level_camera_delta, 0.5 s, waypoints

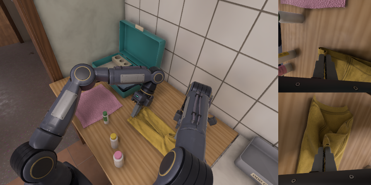R 185 608 347, -20 95 -25, -46 -32 -83, 2. L -4 634 479, -42 81 -40, 59 58 56, 2. Base. Camera 670, 2 71 71, 100 -3 0

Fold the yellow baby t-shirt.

R509516508498494502501 L504505504496500504501 B500500500
